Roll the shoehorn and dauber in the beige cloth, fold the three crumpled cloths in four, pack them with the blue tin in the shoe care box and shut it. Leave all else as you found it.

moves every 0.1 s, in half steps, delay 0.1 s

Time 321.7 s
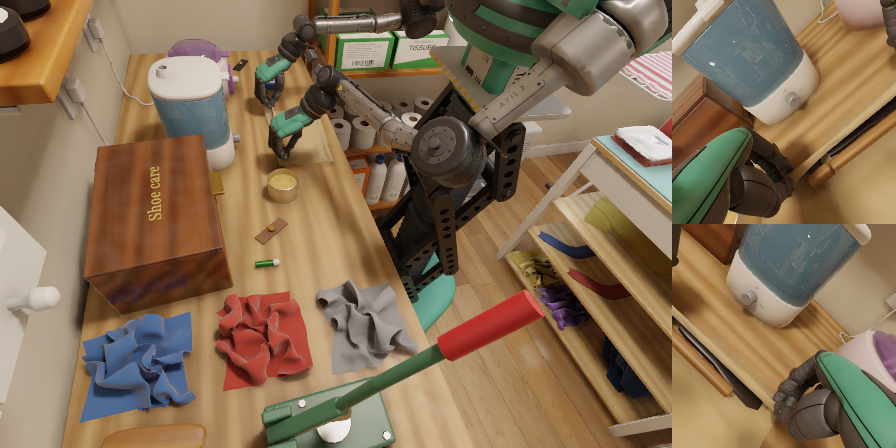C551 R466642480499600499409499460000t516546622i521557626m504555625r487550622l473553609e568586517 L483642428499600500599501513000t515454621i521442626m504446624r487449622l472447609e554583358

R519502508 L520504504
R519502508 L520504502
R519504508 L520504502
R519508508 L518506502
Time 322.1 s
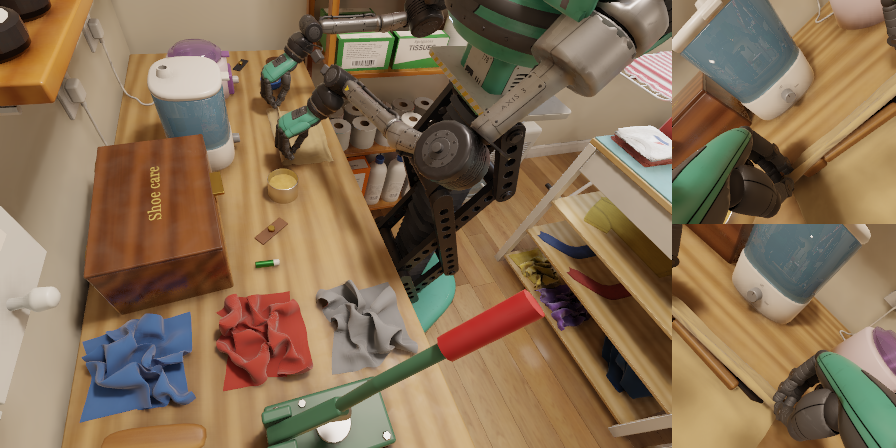C551 R470643481499600499409499460000t516546622i521557626m504555625r487550622l473553609e572586519 L487643429499600500599501513000t515454621i521442626m504446624r487449622l472447609e556584358

R517508508 L516510502e504502498
R515510507 L516510502e504502498
R513510505 L514510503e504502498
R513512505 L512512501
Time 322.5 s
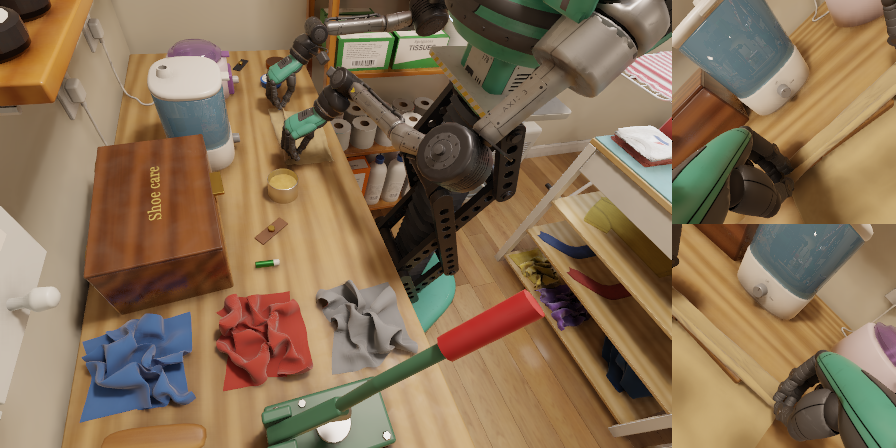C551 R474644482499600499409499460000t516546622i521557626m504555625r487550622l473553609e575585519 L490644430499600500599501513000t515454621i521442626m504446624r487449622l472447609e557584358

R511512505 L510514499
R509512505 L508514499
L506510499
hold
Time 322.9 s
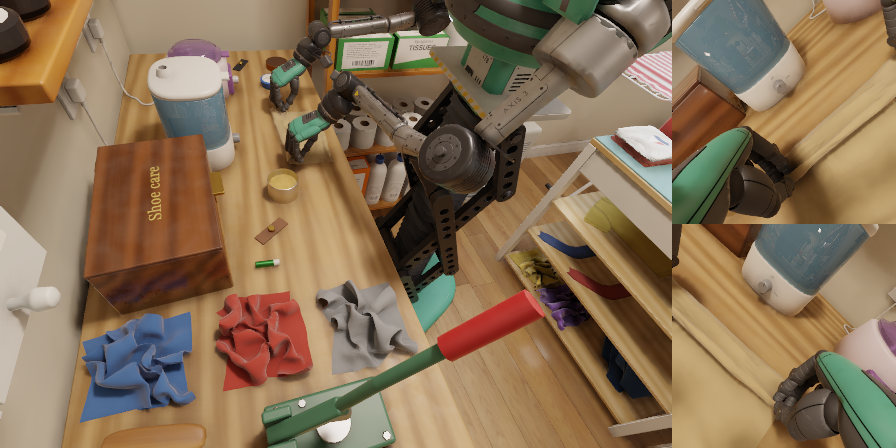C551 R476646483499600499409499460000t516546622i521557626m504555625r487550622l473553609e577585519 L492647430499600500599501513000t515454621i521442626m504446624r487449622l472447609e558585358

hold
hold
hold
hold
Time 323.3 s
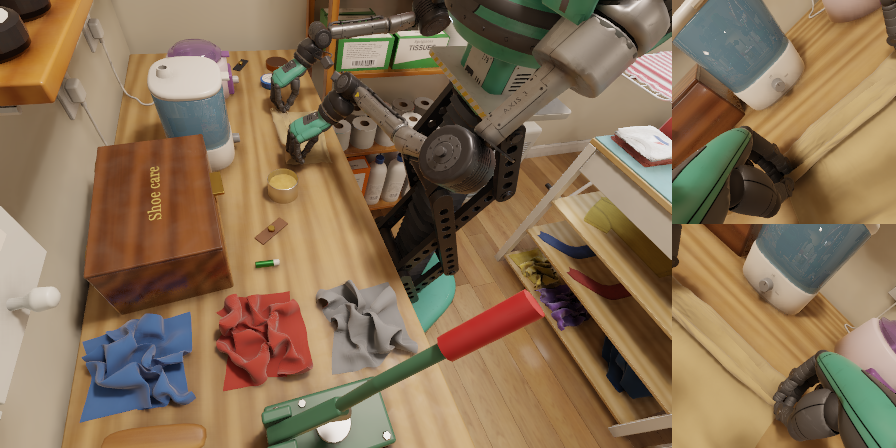C551 R476647483499600499409499460000t516546622i521557626m504555625r487550622l473553609e577585519 L493647430499600500599501513000t515454621i521442626m504446624r487449622l472447609e558585358

hold
hold
hold
hold
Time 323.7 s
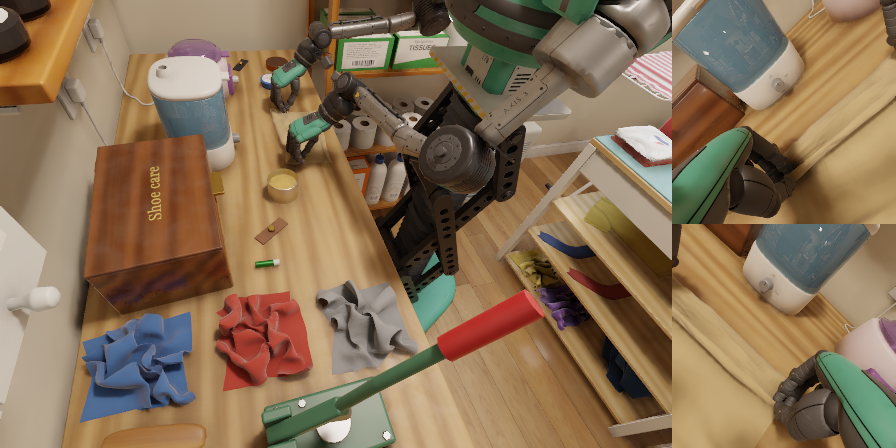C551 R476647483499600499409499460000t516546622i521557626m504555625r487550622l473553609e577585519 L493647430499600500599501513000t515454621i521442626m504446624r487449622l472447609e558585358

hold
R500502502
R502502504t502513494i500488495m500497498r500502500l500502500 L502500498t502487494i499513495m501502499r500498500l500498500
R507502505t500500499i500497498m500503500r500509501l499507501 L506502499t501501499i499504497m500496500r500492501l500493500
R507502505t499485502i500507499m500510500r501510500l499512500 L508504499t500515502i499494499m500489501r500489500l500489500
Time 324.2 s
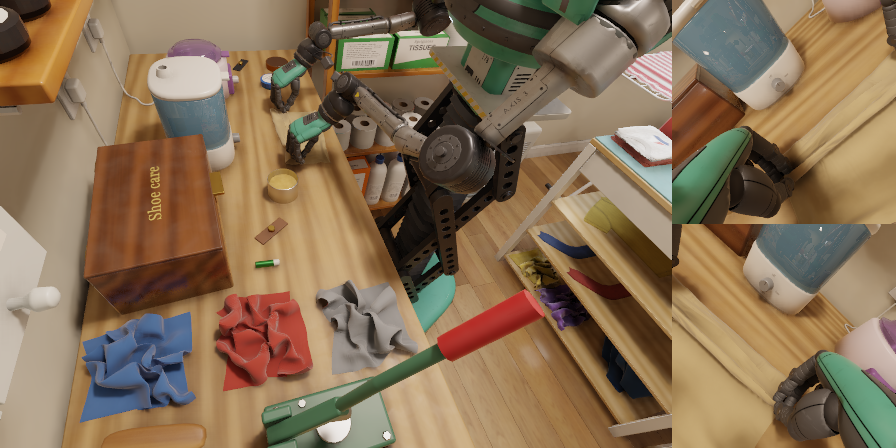C551 R476647483499600499409499460000t516546622i521557626m504555624r487551622l473554609e577585519 L493647430499600500599501513000t516454621i522442626m504446624r487448622l472446609e558585358

R507502505t499480503i499510500m500512501r500514500l500514500 L508504499t499519503i499491499m500487501r500486500l501490500
R506502503t499481503i500510501r500509499 L508502501t499519503i500489501m500490501r500491499l500492500
R508502501t500491501r500507500l501506500 L508500503t499509502i500494501m500496501r500494500l500493500
R512500503i500501500 L510500503i500499500
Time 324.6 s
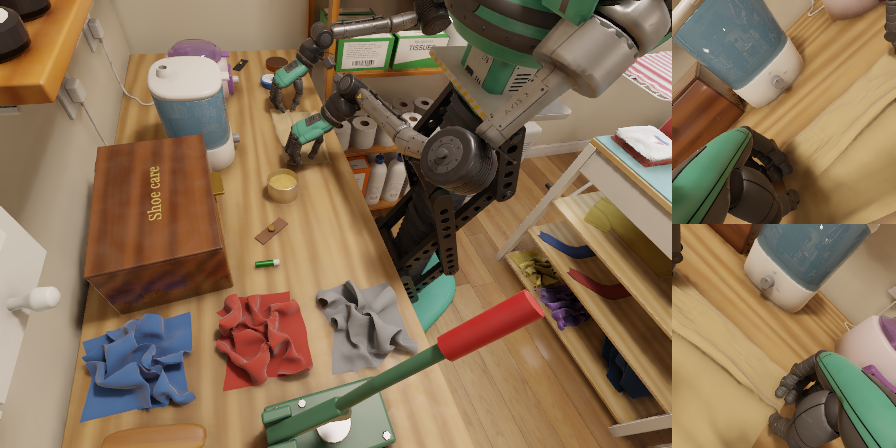C551 R477647484499600499409499460025t515527624i521567626m504567625r487566621l472568609e578584520 L495648430499600500599501513025t515473624i521433625m504433625r487434621l472434609e559586358

R514500503 L512500503
R515498505 L516500502t500499500
R515500505 L516500502
R515498505 L516500504
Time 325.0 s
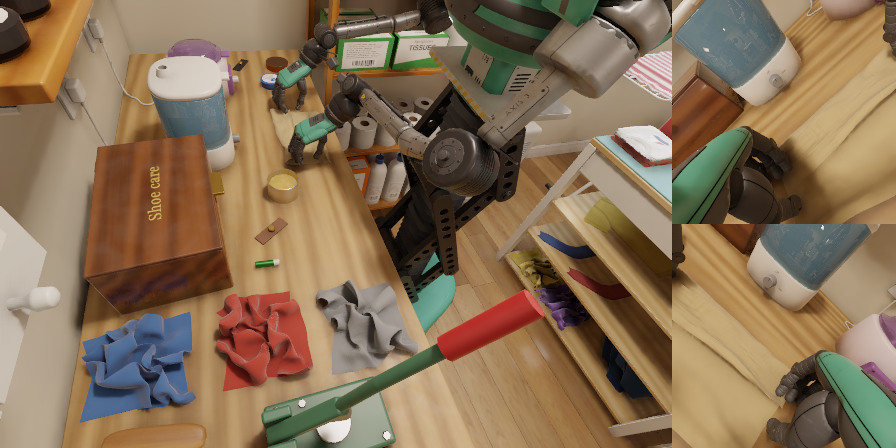C551 R480647485499600499409499460026t515526624i521567625m504567625r488568622l473570609e581583521 L497648431499600500599501513026t515474625i521433625m504432626r487433622l472431609e560586357

R516498502 L516500504
R516498502 L516498504
R516498502 L514498503
R516498504 L514498503
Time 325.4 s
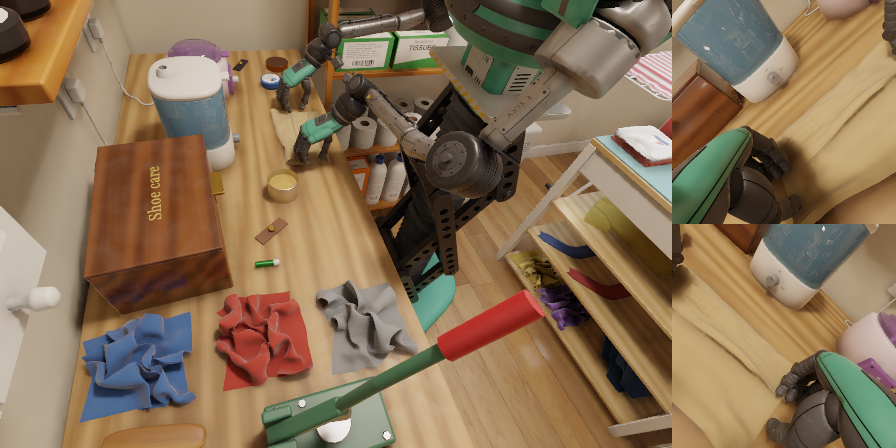C551 R483647486499600499409499460026t515526624i521567625m504567625r488568622l473570609e584582522 L500648432499600500599501513026t515474625i521433625m504432626r487433622l472431609e561587357

R516496504 L516496502
R514486503 L516488502
R514476501 L514478503
R512470501 L512470501e495496492
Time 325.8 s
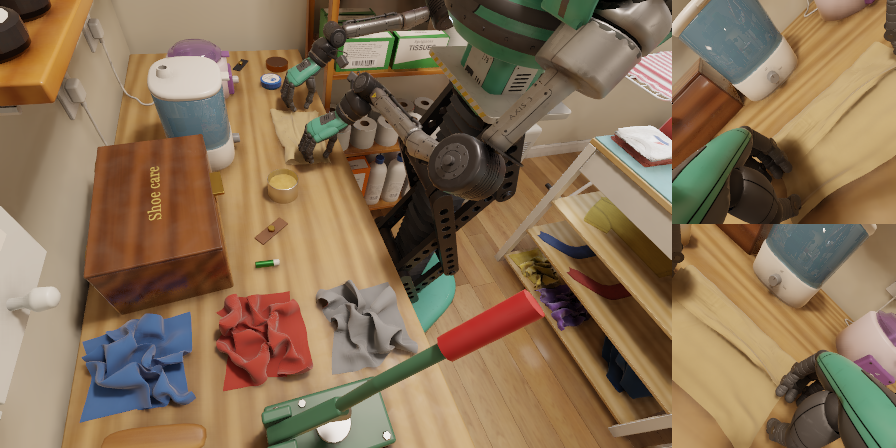C551 R486645486499600499409499460026t515526624i521567625m504567625r488568622l473570609e587580523 L503646432499600500599501513026t515474625i521433625m504432626r487433622l472431609e563588356

R512470501t500498500i500503500m500503500r500503500l500503500 L512468501t500502500i500497501m500498500r500497500l500497500e495494488
R506468499500498500500t500494500i500506500m500506500r500506500l500506500 L510468495500508502500t500506500i500494501m500494500r500493500l500494500
R502466498 L505468489500516502500r500494500l500494500
R500466496498498502500 L502468484500520502500
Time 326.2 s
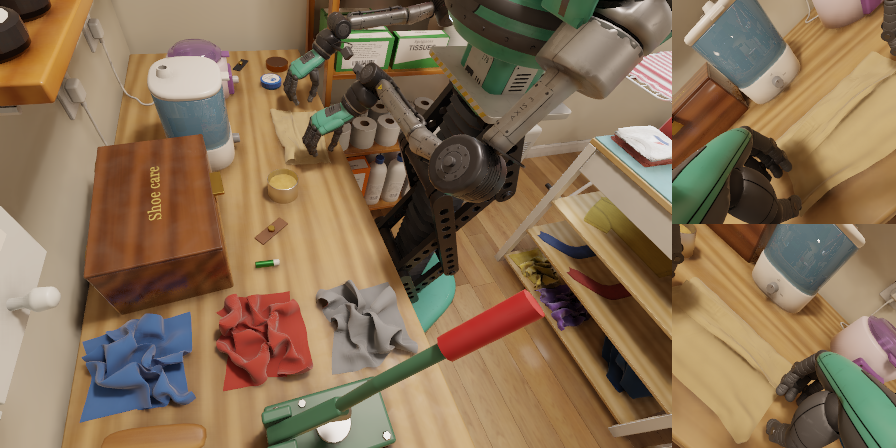C551 R488639486499600499409499459034t515523624i521571625m504571625r488572622l473574609e589578525 L506640432498600500599502510033t515477625i521429626m504429626r487428622l472426609e562586353

R500468496498496502500 L503468486500520502500
R500468496 L505468485500520502500
R500470498500496502500 L503468486500518502500
R500480498 L501478492500512500500
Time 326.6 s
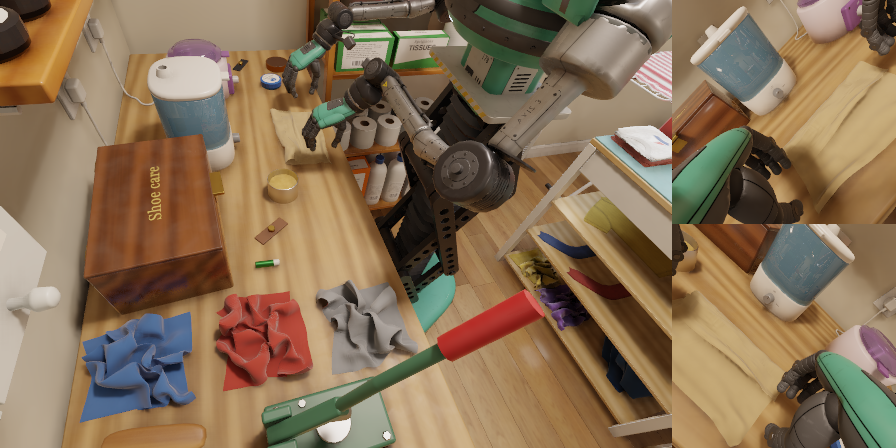C551 R488632485498600499410497457038t515520624i521573625m504573625r488574622l473575609e589577527 L506633429497600500600503496038t515480625i521427626m504427626r487426622l472424609e562583345

hold
hold
L500500500
hold
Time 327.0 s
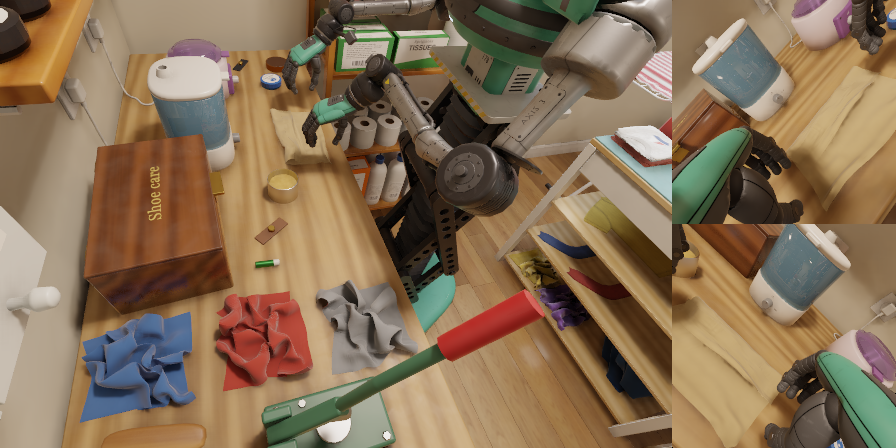C551 R488631485497600499410497456038t515520624i521573625m504573625r488574622l473575609e589576527 L506632428497600500600503493038t515480625i521427626m504427626r487426622l472424609e561583344

R504504500500500498500t500497500i500503500m500503500r500503500l500503500 L502506502500496500500t500503500i500496500m500497500r500497500l500497500
R510514499500502498500 L507516505500492498500
R516522498502502496500i500503500 L509524509500488496500
R520526498502502496500l500501500 L511526509499486494500
R520524498502502496500 L511524511500484496500
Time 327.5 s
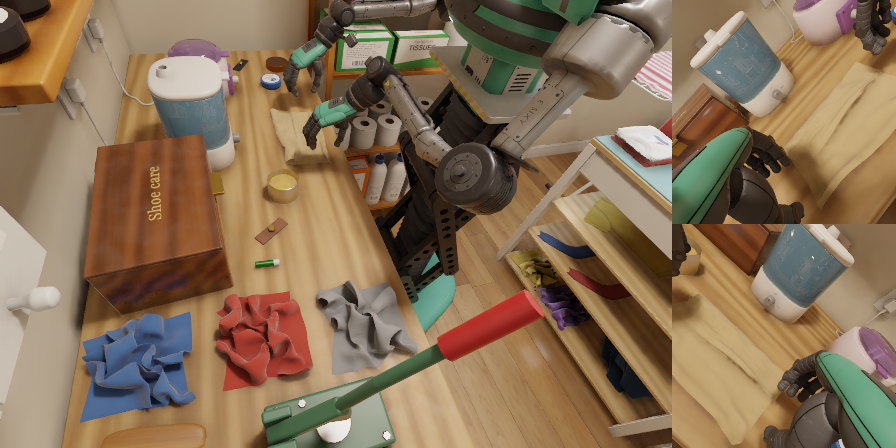C551 R490634485499600499410499457044t515518624i521576625m504576625r488576622l473578609e591577526 L508635429499600500600501499044t515482625i521423626m504424626r487423622l472421609e563585348

R520526498502504496500 L511524509500484496500e502510524
R518524500504504496500 L511526511502484496500
R518524500503502494500 L509526509501484494500
R514524499 L507526507500488496500
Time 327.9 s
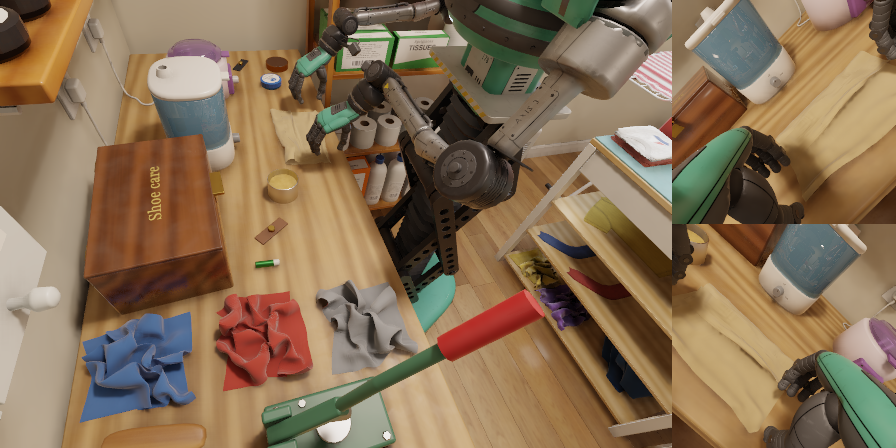C551 R494639485502600501409502459044t515517624i521576625m504576625r488577622l473579609e593577524 L510640431502600500600498510044t515482625i521423626m504424626r487423622l472421609e564587353

R508526499e505508487 L504524504
R502524500e503510488 L500524500
R500524500e499508490 L500524500
R500524498e497506494 L500524500
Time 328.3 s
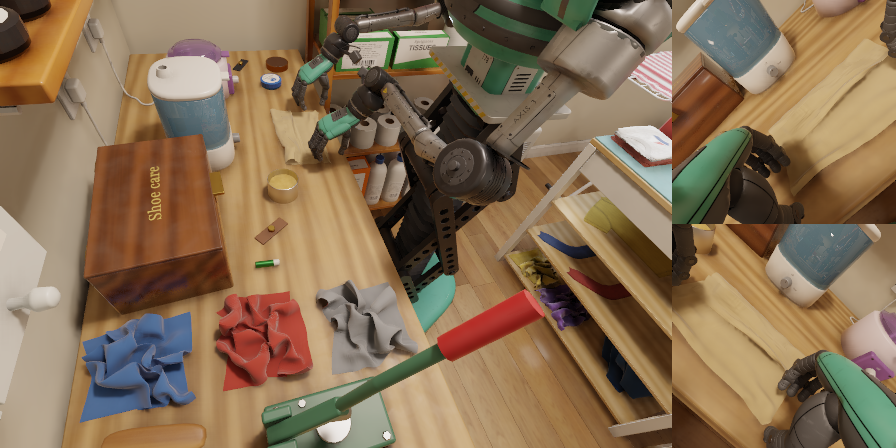C551 R496644485504600501409504459044t515517624i521576625m504576625r488577622l473579609e593579522 L510645432503600500599497514044t515482625i521423626m504424626r487423622l472421609e564588355

R500524498 L500524500
R504520502 L504520502
R513508505 L514510503
R519502506 L523504506
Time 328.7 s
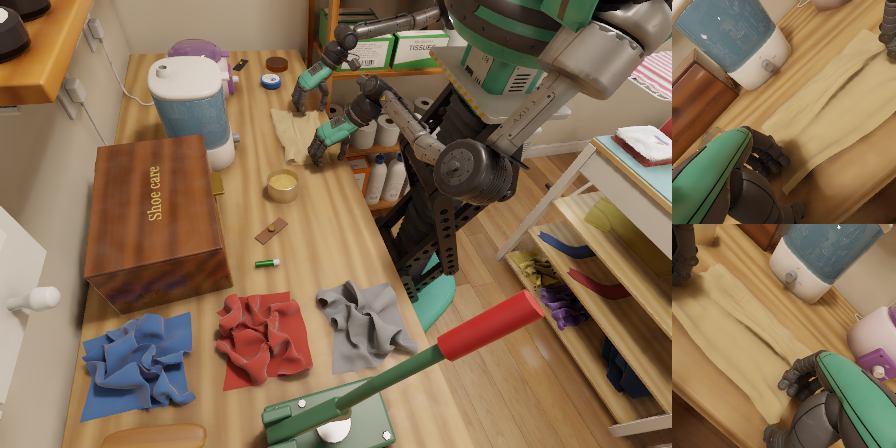C551 R496648485503600501409503459044t515517624i521576625m504576625r488577622l473579609e594579522 L511649432503600500599497514044t515482625i521423626m504424626r487423622l472421609e566589356

R523500506 L525504506500500498500
R521500506 L525504506i501502499
R521500506 L527504505
R519502506m499500500 L527504505
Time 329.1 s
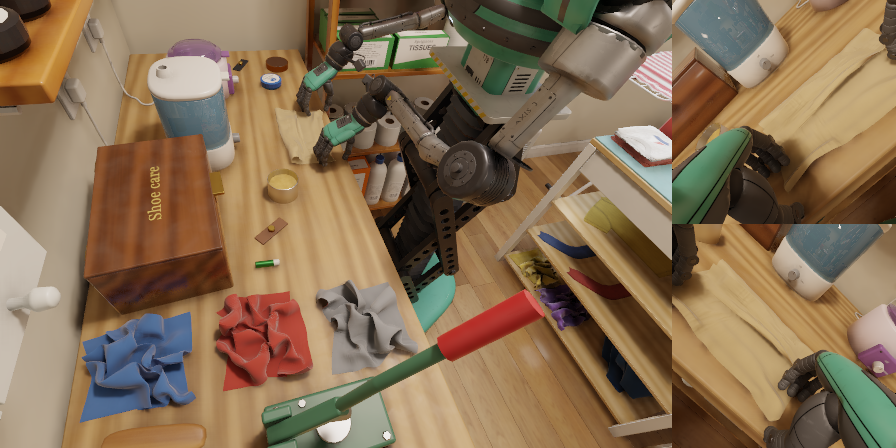C551 R500648486503600501409503459044t515517624i521577625m504576625r488577622l473579609e597577522 L515649434503600500599497514044t515483625i521423625m504424625r487423622l472421609e567590356

R521502506 L527504505
R521500506 L525502506e504500500
R521500506 L525502506
R521500506 L525502506
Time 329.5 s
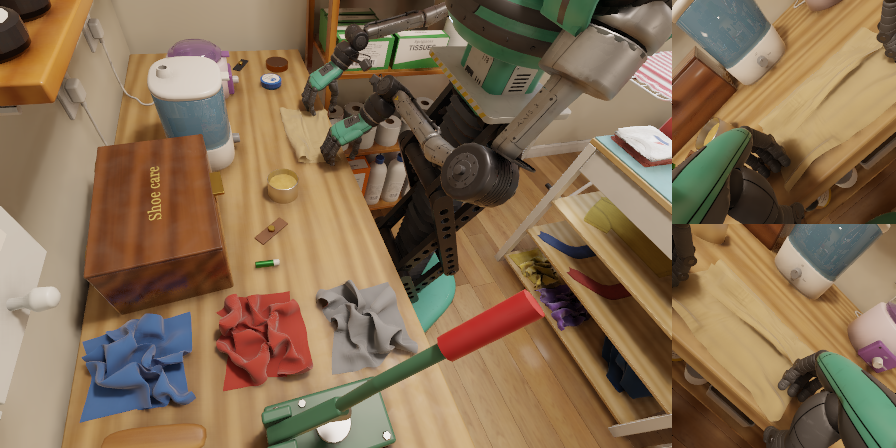C551 R504648488503600501409503459044t515517624i521577625m503577625r488577622l473579609e601574523 L520649435503600500599497514044t515483625i522424625m504423625r487423622l472421609e569590356

R521502506 L525504506
R521500506m501500500 L525504506
R521500506 L527504505
R516494504 L523498506
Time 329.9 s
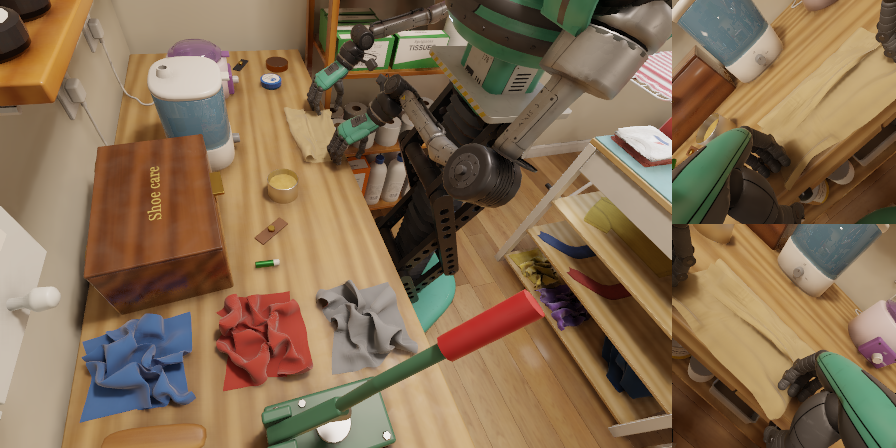C551 R508648489503600501409504459044t515517624i521577625m504577625r488577622l473579609e604572523 L524649436503600500599497514044t515483625i522424625m504423625r487423622l472421609e571591356

R508484501 L512488503
R502476500 L504478502m501501500
R498472500 L500472500
R498478500 L500476500m500500499
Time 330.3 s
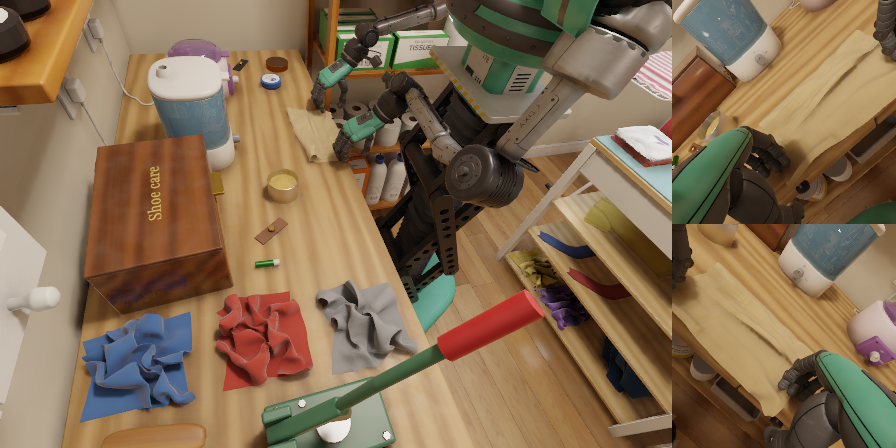C551 R510645489503600501409504459044t515517624i521577625m504577625r488577622l473579609e606570524 L527646437503600500599497514043t515483625i522424625m504424625r487423622l472421609e571591356

Lm499500500
Li499499500
hold
hold
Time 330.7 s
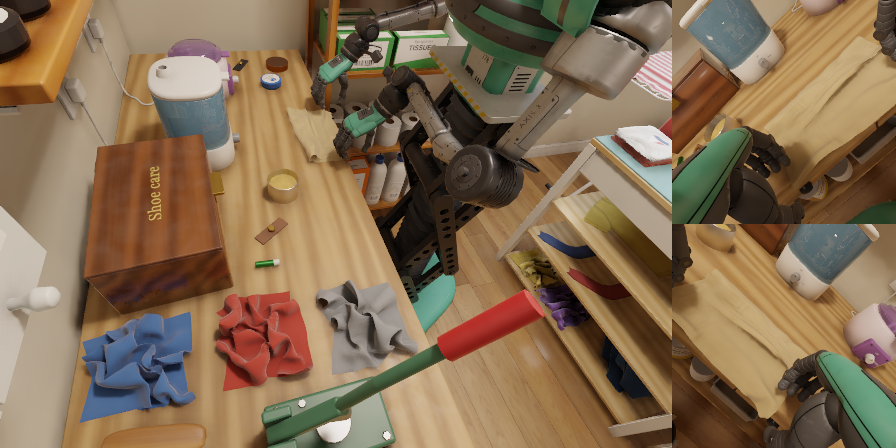C551 R510643489503600501409504459044t515517624i521577625m504577625r488577622l473579609e606569525 L527644437504600500599496514044t515483625i521424625m504424625r487423622l472421609e571591356

R499504494495500511500t500494500i500505500m500506500r500506500l500506500 L496504502499500512500t500505500i500495501m500495500r500495500l500495500
R497510490490500521500t500490500i500510500m500510500r500510500l500507500 L492510505496500524500t500510500i500490501m500490500r500490500l500491500e498500504
R499516488487500529500r500509500 L493514507495500531500e499502508
R499514488487500529500i500505500 L493514507495500533500e499502512
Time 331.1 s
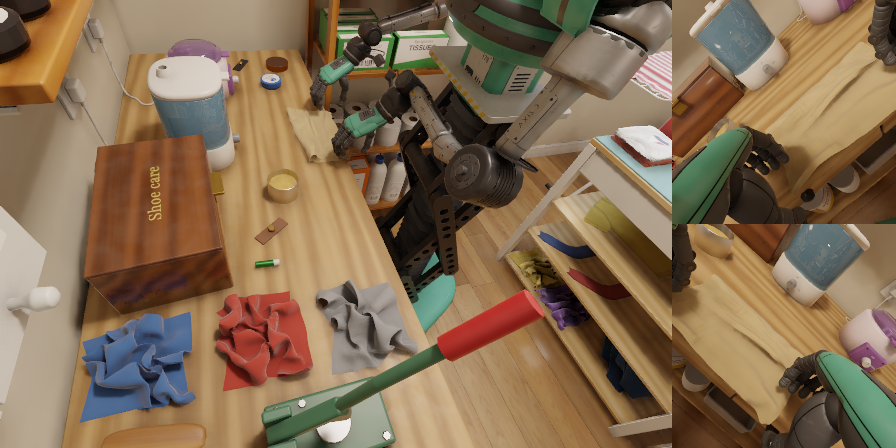C551 R509645487492600496409491459061t515509624i521585626m504585625r488585622l473585609e609568524 L525646437491600498599510513060t514490625i521415626m504416625r487415622l472413610e571591357

R499516488487500529500l500502500 L493516507497500532500l500498500
R497516490487500527500t500498500i500501500m500501500r500502500l500504500 L491516507497500530500t501503500i500498500m500497500r500497500l501498500
R495522494492502519500t500498500i500502500m500502500r500502500l501502500 L492522505498500518500l500498499
R494526497t500498500r500502500l500501500 L494526501
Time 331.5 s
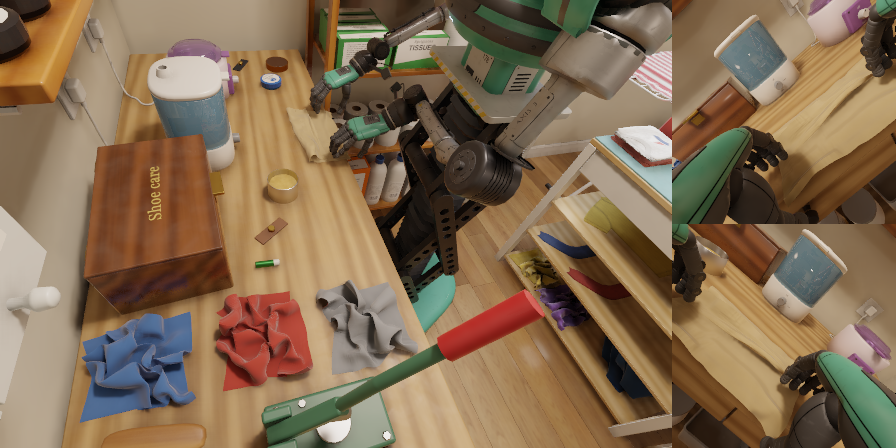C551 R508648485474596488412472461065t515507624i521587626m504587625r488588622l473589609e608566526 L523649439472596496595529513066t515494625i521413626m504412625r487412622l473411609e572592360

R496524496l500502500 L498524498
R500518500 L500518498
hold
R500502500t500502500i500498500m500498500r500498500l500499500 L502504500500500500500t500500499m500503500r500503500l500499499
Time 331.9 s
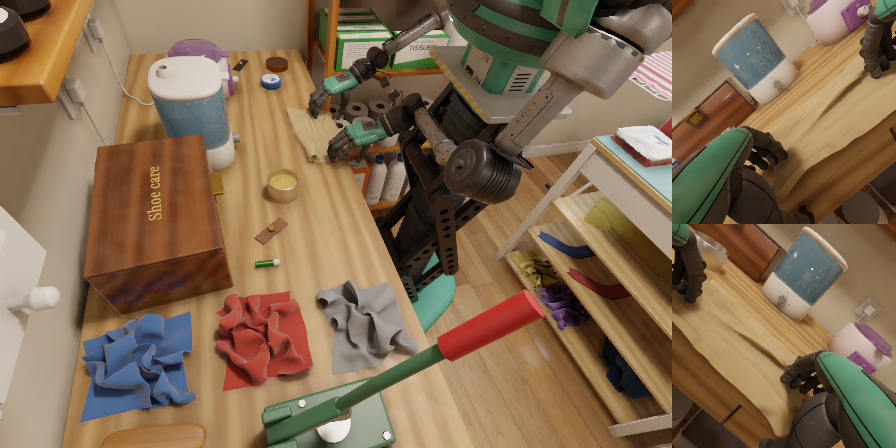C551 R507652485473596488412471462068t515506624i521588626m504589625r488589622l473589609e607567526 L522652438471596496595529513068t515495625i521412626m504411625r487411622l473413610e572592361

R502502500t500506500m500498500r500494500l500496500 L502504500t500497499i500503499
R504500500t500503500i500499500r500498500l499500500 L504502502m500505500r500505500l499500499
R506500501t500502500m500499500r500496500l499499499 L506502501t500495500i500504500r500504500l499499499
R504498502t500508500i500495500m500496500r500497500l499500499 L508500503t500494500i500506500r500505500l499498499
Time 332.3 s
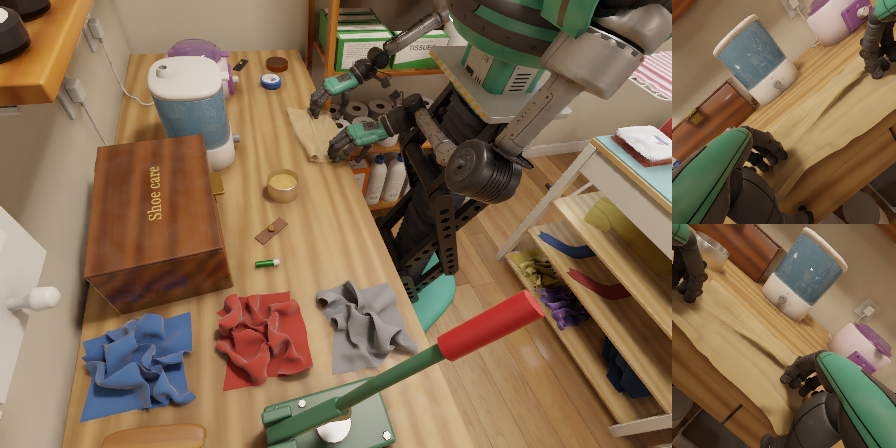C551 R508652485473596488412471462063t515509624i521587626m504589625r488585622l473584611e607567526 L523652439470595496595530513063t515491624i521414625m503412625r487416622l473417611e573593361

R506498501t500502500i500498500m500498500r500498500l499505499 L508500503i500506500m501505500r500504500l499497498
R506498501t500502500i500496500m500495500r500498500l499504498 L508500503m501505500l499492498
Ri500497500m500495500l499504498 Lm500505500
Rl500501499 Lm500505500
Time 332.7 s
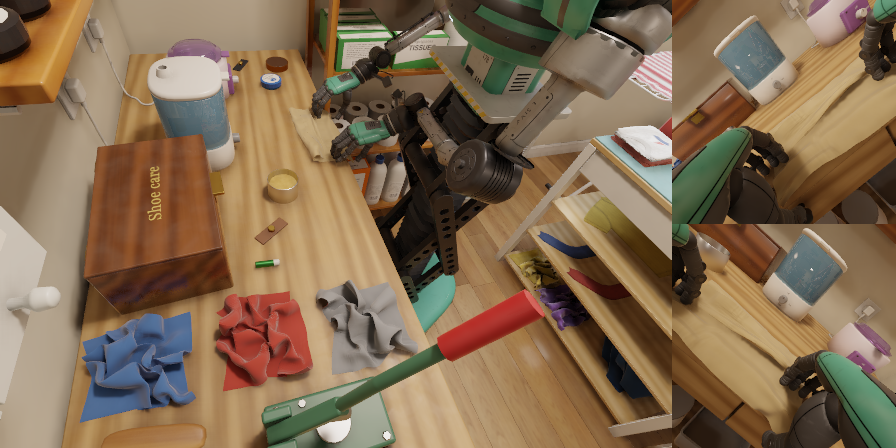C551 R509651485473596488412471462056t515513624i521583626m504584625r488582622l473584611e608566526 L524652439470595496595530513054t515487624i521419625m504415625r487419622l473412610e573593361

Rt500507500i500497500m500499500r500497500l499498498 Lm500505500
Rt501516498i500493499m500497499r500497500l499497498 L502502500t500498500m500501500r500503500
Rt500501500i500499500m500499500r500499500l499503498 Lt500491500i500504500m500502500r500504500
Rt500494500m500498500r500502500l500503499 Lt500499500i500501500m500504500r501500500l500505500
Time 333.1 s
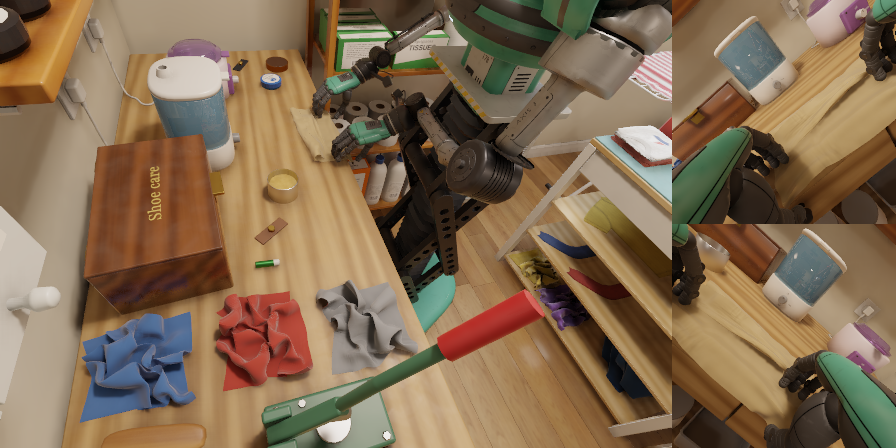C551 R509651485473596488412471462043t516523624i521579625m504582625r488579622l472581609e608566526 L524652439470595496595530513051t515484624i521420625m504416625r487422622l472410609e573593361

Ri500502500 Lt500495500i500504500m500502500r500502500l500510500
Lt499504500i500501500m500504500r500498500l500507500
Rt500498500 Lm500505500
Li501500500m500506500
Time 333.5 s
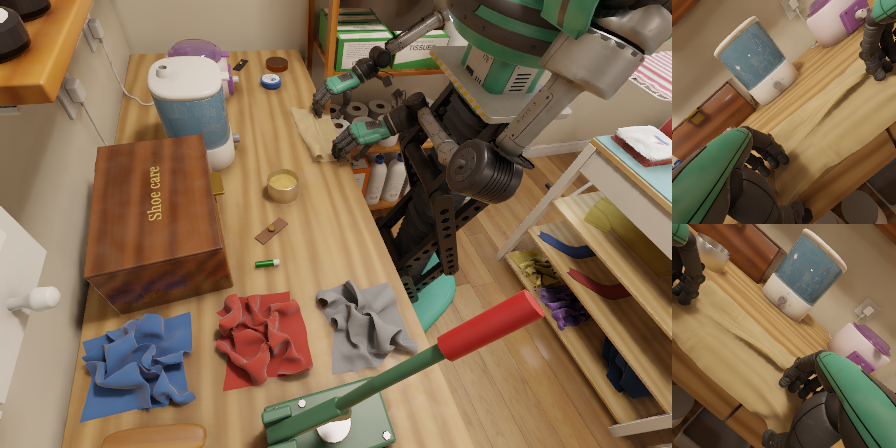C551 R509651485473596488412471462053t515514624i521581625m504582625r488581622l473583609e608566526 L524652439470595496594530513050t515484624i521421625m504417625r487421622l473418609e573593361

Rm499498501 Lt500502500
Rt500498500i500501500m499500501r500502500l500502500 Lt500503500i500498500m500504500r500497500l500498500
R500494500t500495500i500504500m499503501r500505500l500502501 L502496500t500507500i500494500m500499500r500494500l500495500
R500486500r500504500 L502486500m500498500r500494500
R498484500m500503500l500502500 L500486500m500497500l500497500
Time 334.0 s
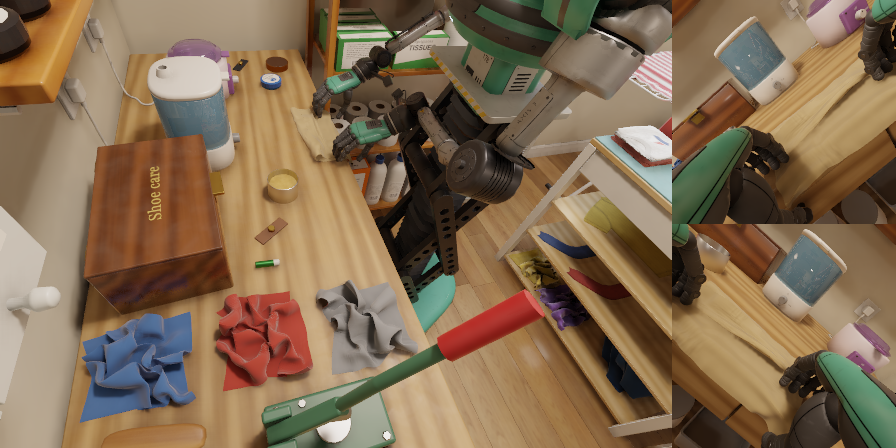C551 R509650486473596488412471462060t515510624i521584625m503584626r488585622l473586610e609566526 L524651439471596496595529513058t515490624i521416625m504418625r487416622l472414609e573593361

L498492498m500497500
Ll500499500
Rl500501500
L500498500
hold
R496498500 L496500500 B499500500
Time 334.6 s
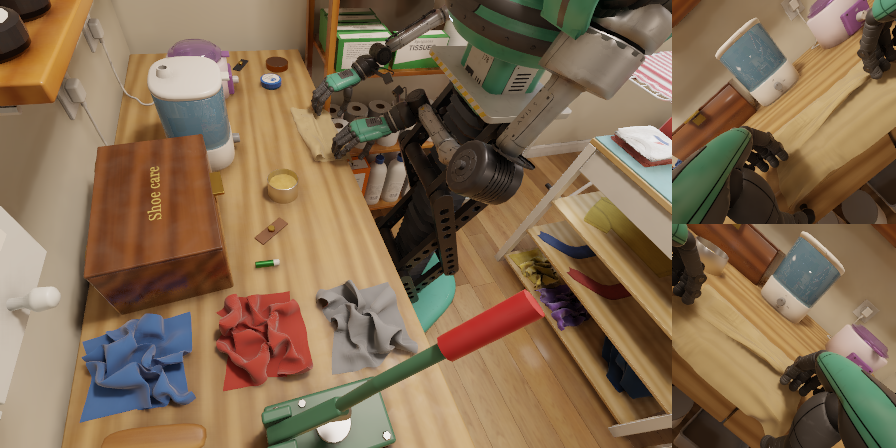C551 R509649485473596488412471462062t515508624i521585625m503585626r488586622l472588609e609565526 L524650439471596496595529513062t515492624i521415625m504415625r487414622l472412609e573593361

R492498499 L492500501 B497501500
R488500499 L488498499 B494501500
R486500499 L486498499 B492502500
R482498500 L482500500e484496502 B490502500
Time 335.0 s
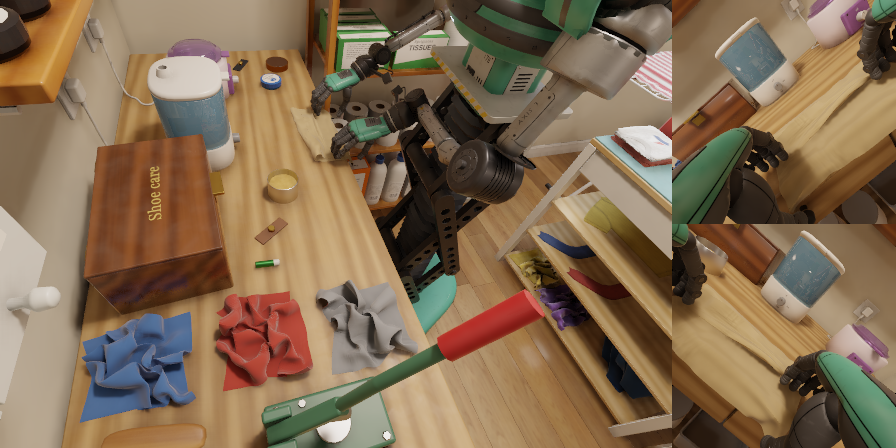C551 R508649485474596488412471462062t515508624i521585625m503585626r488586622l472588609e610567526 L524650439471596496595529513062t515492624i521415625m504415625r487414622l472412609e574592361

R478498500 L478500502 B488503500
R474500498 L474500500 B487503500
R472500499 L472498499 B486503500
R470498499 L470498499 B485503500
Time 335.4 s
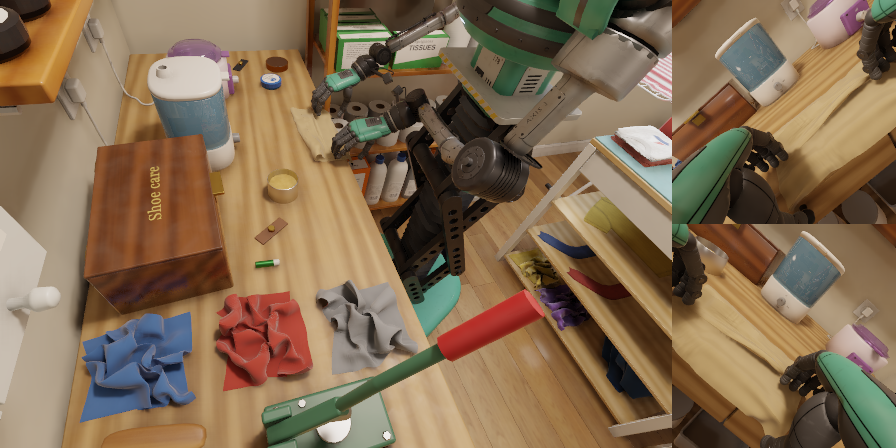C551 R509649485473596488412471462062t515508624i521585625m503586626r488586622l472588609e611570526 L524650439471596496595529513062t515492624i521415625m504415625r487414622l472412609e576592362

R468498501 L468500499 B483503500
R468498501 L468500499 B483504500
R468500499 L468498499 B483504500
R468500499 L468498499 B483504500
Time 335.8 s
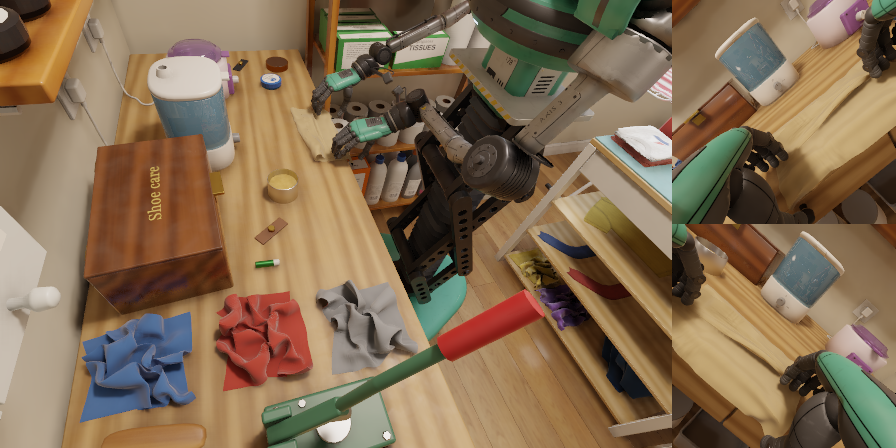C551 R509649486474596488412471462062t515508624i521585625m503586626r488586622l472588609e613573526 L524650439471596496595529513062t515492624i521415625m504415625r487414622l472412609e581591363

R466498499 L466500499 B483503500
R468498501 L468500499 B484503500
R470500501 L470498501e482492504 B485503500
R472500499 L474498500e482492504 B487503500
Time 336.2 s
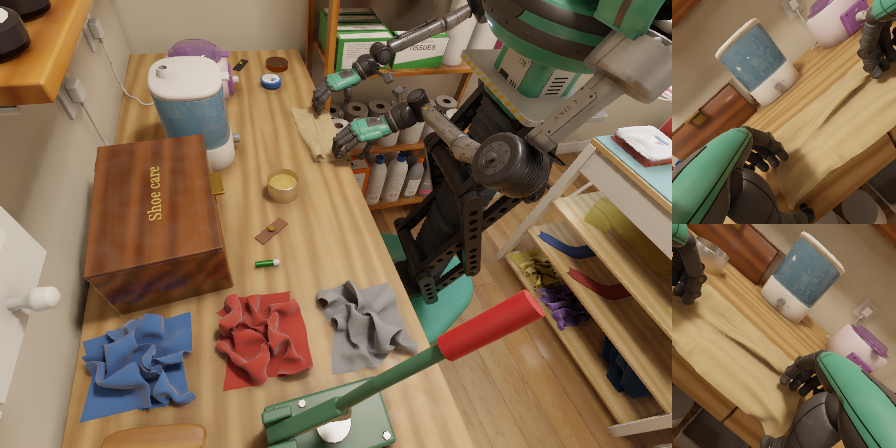C551 R509649486474596488412471462062t515508624i521585625m503586626r488586622l472588609e615575526 L525650439471596496595529513062t515492624i521415625m504415625r487414622l472412609e585590364

R474500498 L476500498 B488503500
R478500498 L478500498 B489503500
R482500500 L480500500 B491502500
R488498501 L486498501 B493501500
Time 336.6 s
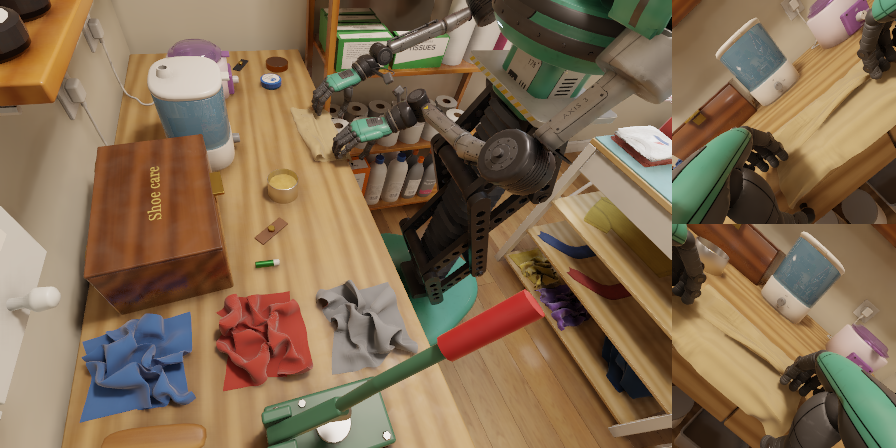C551 R509649485474596488412471462062t515508624i521585625m503586626r488586622l472588609e616577526 L525650439471596496595529513062t515492624i521415625m504415625r487414622l472412609e587589365

R492500501 L492500499 B495501500
L494500501
R496500498
hold
